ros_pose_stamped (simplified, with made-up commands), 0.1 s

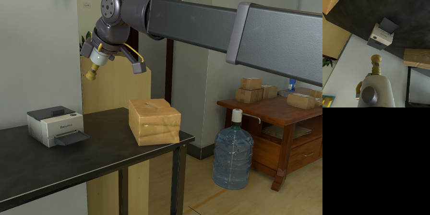R 575 699 976, 38 48 -79, -91 8 -39, 40. Camera -57 488 1087, 96 6 -27, 7 -100 3
pose: {position: {x: 0.5751, y: 0.6989, z: 0.9760}, orientation: {x: -0.676, y: 0.661, z: 0.034, w: 0.325}}
gripper: {position: 0.0400}

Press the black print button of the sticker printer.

pose: {position: {x: 0.6021, y: 0.7197, z: 0.9698}, orientation: {x: -0.615, y: 0.708, z: 0.070, w: 0.340}}
